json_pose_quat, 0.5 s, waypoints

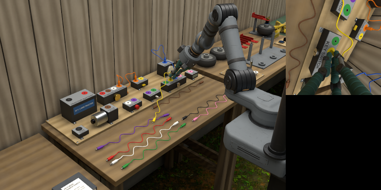R 685 -152 85, 56 9 -82, 28 92 29, 9. Base. Camera -401 1159 937, 61 -61 -50, -70 -71 1
{"arm": {"position": [0.685, -0.152, 0.085], "rotation": [0.282, 0.178, 0.937, 0.101], "gripper": 0.009}, "base": [0.000, 0.000, 0.000]}

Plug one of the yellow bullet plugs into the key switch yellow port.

{"arm": {"position": [0.685, -0.151, 0.083], "rotation": [0.274, 0.179, 0.940, 0.100], "gripper": 0.000}}
